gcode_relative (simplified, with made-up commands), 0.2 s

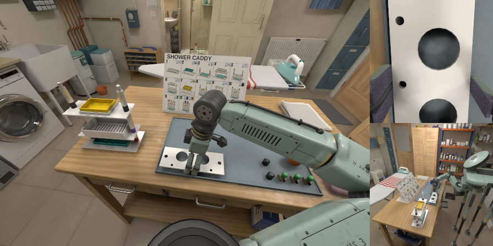R 541 26 35, 0 15 -99, 100 -1 0, 88. Base. Head 8 42. Camera 239 12 492, 73 10 -68, 14 -99 0

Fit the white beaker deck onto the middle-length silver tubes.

G91 G1 X-0.1 Y0.5 Z20.8 A0.0 B0.0 C0.0 S77.8
